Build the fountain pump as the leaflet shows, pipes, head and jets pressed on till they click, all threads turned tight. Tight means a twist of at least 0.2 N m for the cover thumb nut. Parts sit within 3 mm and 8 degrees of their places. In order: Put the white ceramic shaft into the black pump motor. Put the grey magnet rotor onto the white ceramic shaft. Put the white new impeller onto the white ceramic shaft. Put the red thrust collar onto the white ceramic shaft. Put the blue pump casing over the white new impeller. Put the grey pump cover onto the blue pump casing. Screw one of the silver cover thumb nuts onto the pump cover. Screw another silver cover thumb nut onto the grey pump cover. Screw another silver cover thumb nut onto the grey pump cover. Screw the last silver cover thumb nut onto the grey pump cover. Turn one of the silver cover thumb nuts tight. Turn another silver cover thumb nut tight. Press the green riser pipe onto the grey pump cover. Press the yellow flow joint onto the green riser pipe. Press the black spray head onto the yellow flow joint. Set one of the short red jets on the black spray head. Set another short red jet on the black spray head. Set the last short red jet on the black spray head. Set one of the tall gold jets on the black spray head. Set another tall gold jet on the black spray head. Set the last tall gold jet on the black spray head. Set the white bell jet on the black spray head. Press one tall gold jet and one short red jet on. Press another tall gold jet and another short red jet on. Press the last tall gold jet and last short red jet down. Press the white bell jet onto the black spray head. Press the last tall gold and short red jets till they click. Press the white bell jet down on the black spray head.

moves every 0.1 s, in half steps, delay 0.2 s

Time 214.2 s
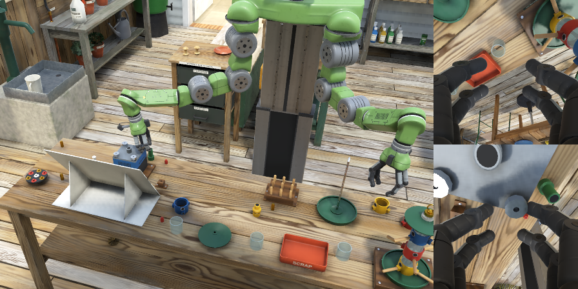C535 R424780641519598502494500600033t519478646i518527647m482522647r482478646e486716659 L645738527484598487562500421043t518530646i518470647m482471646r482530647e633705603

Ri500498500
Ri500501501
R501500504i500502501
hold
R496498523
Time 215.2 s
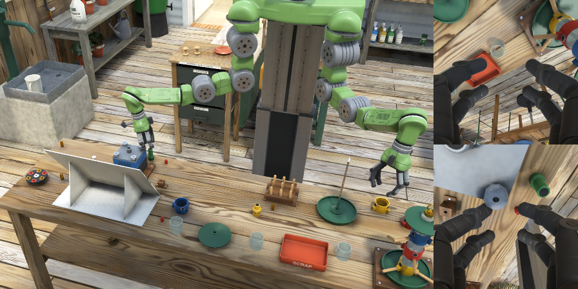C535 R422780649520598501493500600033t518473647i518522647m482522647r482478646e484715661 L645738527484598487562500421043t518530646i518470647m482471646r482530647e633705603

R468500495t501510498
R497500454t500511498
R523498444t500506499
R538496477t500499500
R544498498
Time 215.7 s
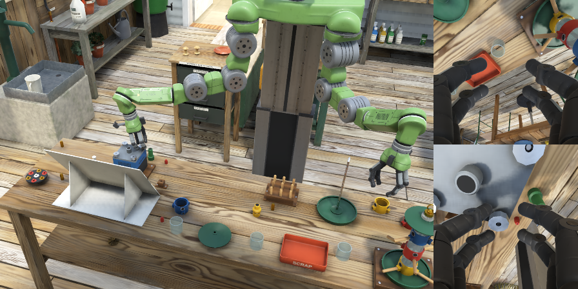C535 R416781642520598502493500600026t518480646i518523647m482522647r482478646e479714658 L644738527484598487562500421043t518530646i518470647m482471646r482530647e633705603

R551500493i500494499
R533498509i500491498
R502498551i500490498
R478500560i500497499
R465502526i500501500
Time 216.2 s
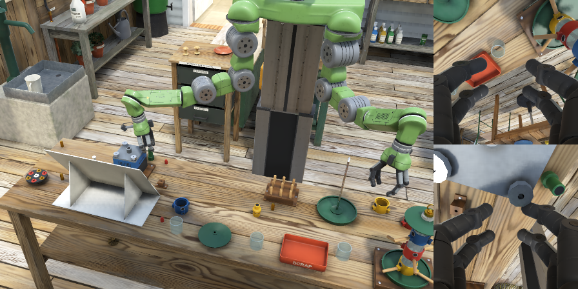C535 R424780644519598502493500600028t519478646i518523647m482522647r482478646e487716661 L646738527484598487562500421043t518530646i518470647m482471646r482530647e633705603

R457500506t500501500
R453500512
R471500496t501509498
R499500453t501510498
R523498444
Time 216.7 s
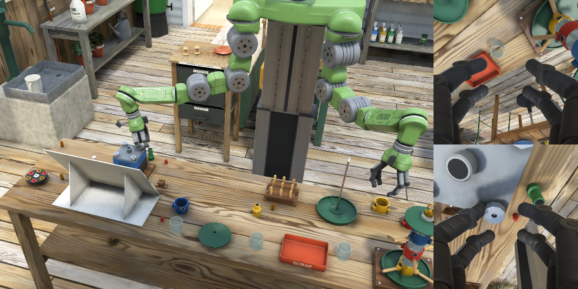C535 R415780649520598502493500600034t518472648i518522646m482522647r482478646e478713661 L645738527484598488562500421043t518530646i518470647m482471646r482530647e633705603

R538496477t500500501
R544496498t499498500
R549500494t499498500i500494499
R531498509t500499500i500491499
R504500550i500490498
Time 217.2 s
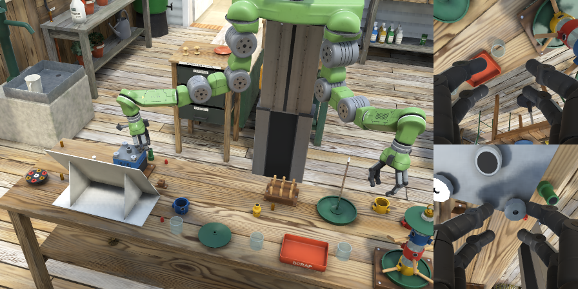C535 R421780642519598502493500600035t518478646i518530648m482522647r482478646e486716659 L645738527484598487562500421043t518530646i518470647m482471646r482530647e633705603

R480500559i500497499
R465500526
R457498506i500502501
R453500512
R470500494t501509498
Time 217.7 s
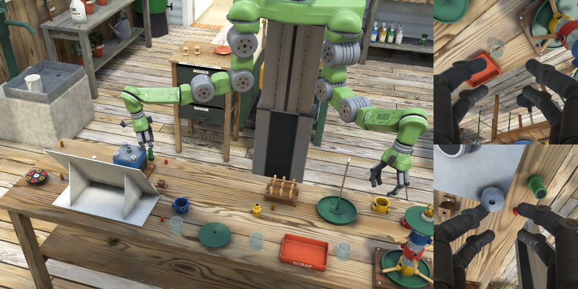C535 R420780648520598501493500600034t518471648i518521646m482522647r482478646e481714661 L646738527484598487562500421043t518530646i518470647m482471646r482530647e633705603

R499500453t500510498
R524498446t500504499
R538496477t500499500
R543496496
R549500494i500493498
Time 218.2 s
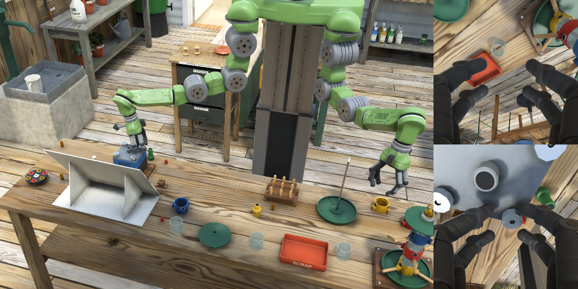C535 R417780642519598502493499600031t519479646i518526648m482522647r482478646e481714658 L645738527484598487562500421043t518530646i518470647m482471646r482530647e633705603

R532498511i500490497
R502498551i500489497
R479500557i500497499
R465500526i500501501
R458500508t500501500
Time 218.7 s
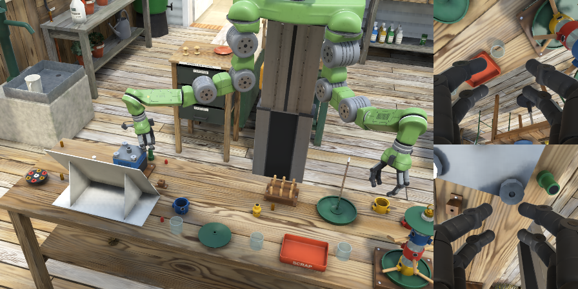C535 R423780648519598502494500600026t519478646i518520645m482522647r482478646e486716661 L646738527484598488562500421043t518530646i518470647m482471646r482530647e633705603

R453500512t501506499i500502501
R470500494t501509498
R497500454t500511498
R524498446t500504499
R538496477t500499500
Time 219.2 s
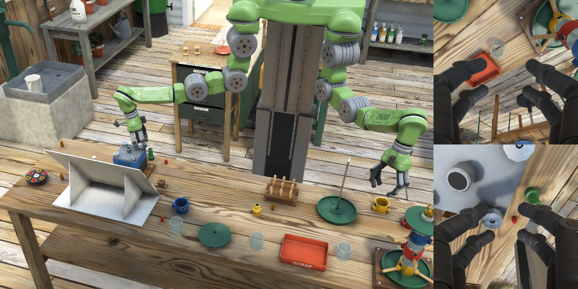C535 R415781645520598502493500600027t519479646i518522647m482522647r482478646e478714659 L645738527484598487562500421043t518530646i518470647m482471646r482530647e633705603

R544496498
R549500494i500494499
R533500509i500490498
R502498551i500490498
R480500559i500497499
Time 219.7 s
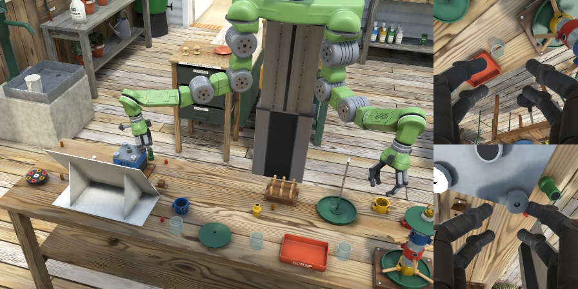C535 R424780642519598502493500600032t519478646i518526647m482522647r482478646e487716659 L645738527484598487562500421043t518530646i518470647m482471646r482530647e633705603

R465500526i500501500
R459500505t500501500
R453498512t501505499
R466498496t501509498
R495500455t501511498
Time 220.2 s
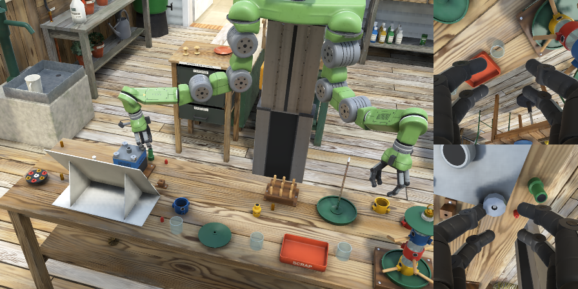C535 R418780649520598501493500600036t518470648i518522646m482522647r482478646e479714661 L646738527484598487562500421043t518530646i518470647m482471646r482530647e633705603

R521498445t500505499
R538496477t500500501
R546496497t500498500
R551500493t500498500i500494499
R539498489i500490498
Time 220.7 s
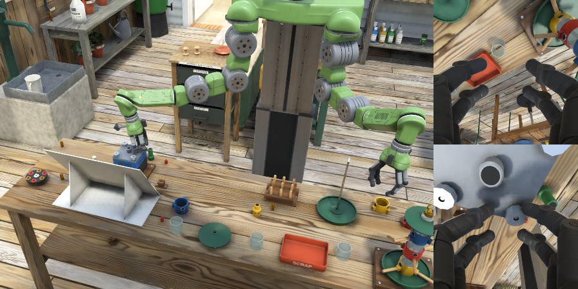C535 R418780642519598502493499600034t519479647i518529648m482522647r482478646e483715659 L644738527484598487562500421043t518530646i518470647m482471646r482530647e633705603

R517498493i500490498
Ri500497499
R498500501i500500501
hold
R496498523i500501500
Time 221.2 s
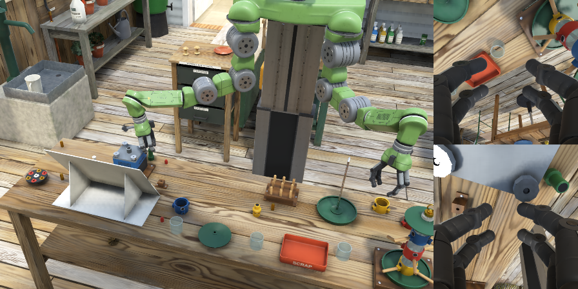C535 R425780640519598502493500600027t519478646i518521646m482522647r482478646e487717659 L645738527484598488562500421043t518530646i518470647m482471646r482530647e633705603

R487498561i500501500
R477498563
R469498525
R459498505
R452500510t501507499
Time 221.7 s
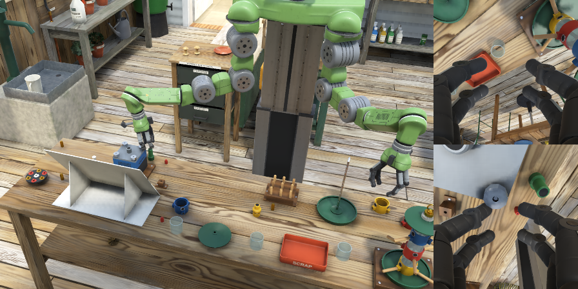C535 R421780649520598501493501600035t518471648i518522647m482522647r482478646e484715661 L646738527484598487562500421043t518530646i518470647m482471646r482530647e633705603

R466500496t501510498
R497500454t500512498
R521498445t500505499
R538498477t500499500
R546496497
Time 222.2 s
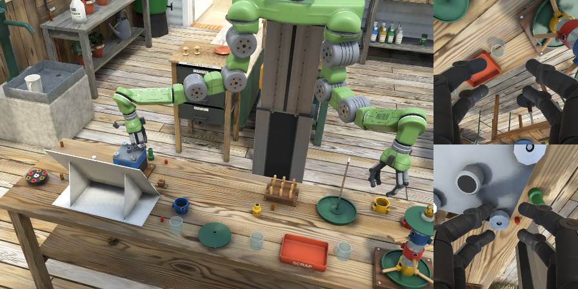C535 R416781642520598502493500600026t518481646i518523647m482522647r482478646e479714658 L644738527484598487562500421043t518530646i518470647m482471646r482530647e633705603

R551500493t500497501i500494499
R533500509i500490498
R502498551t500499500i500489498
R478500560i500497499
R466500528i500501500
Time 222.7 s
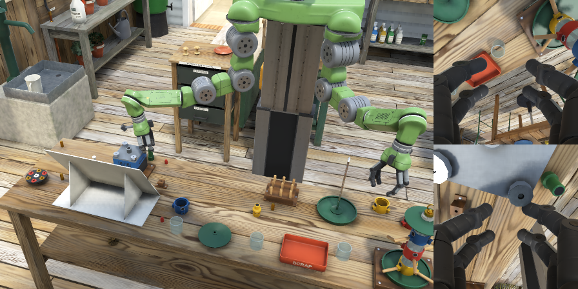C535 R424780646519598502493500600028t518477647i518522646m482522647r482478646e487716661 L646738527484598488562500421043t518530646i518470647m482471646r482530647e633705603

R460500507
R452498510t501506499
R466498494t501510498
R497500454t501512498
R524498446t500505499
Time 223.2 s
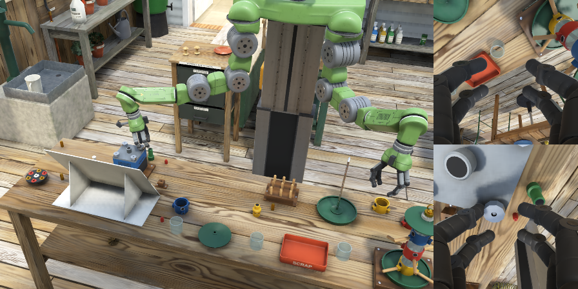C535 R415780649520598501493500600034t518472648i518522646m482522647r482478646e478714661 L645738527484598488562500421043t518530646i518470647m482471646r482530647e633705603

R538498477t500499500
R543498496
R548498492i500494499
R539498500t500499500i500490498
R516498524i500489498
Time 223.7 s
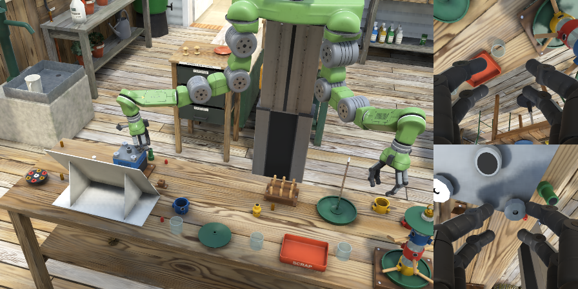C535 R421780642519598502493500600036t519478646i518530648m482522647r482478646e485716659 L645738527484598487562500421043t518530646i518470647m482471646r482530647e633705603

R491500533i500496499
R467500519i500500501
R465500505
Ri500502500
R498500501i500501500
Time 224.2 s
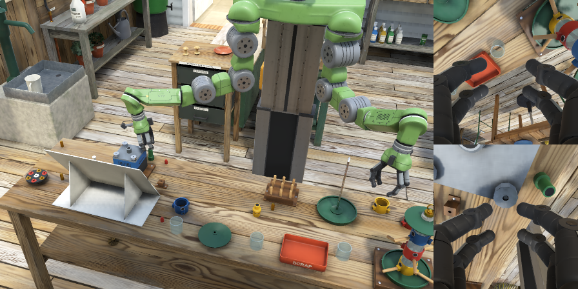C535 R420780645520598501493500600027t519478646i518521647m482522647r482478646e483715660 L645738527484598487562500421043t518530646i518470647m482471646r482530647e633705603

hold
hold
hold
hold
R501500504
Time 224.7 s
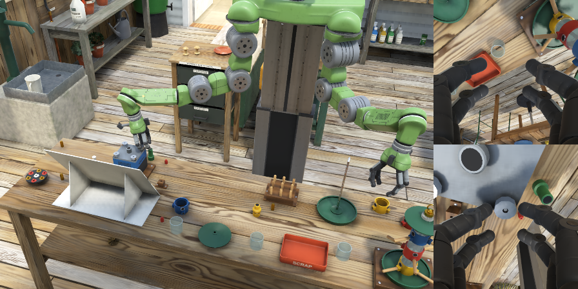C535 R419780645520598502493500600029t519478646i518523647m482522647r482478646e482715660 L645738527484598487562500421043t518530646i518470647m482471646r482530647e633705603

R503500503
hold
hold
hold
R500498496500534500500t500505500i500494500m500493500r500505500
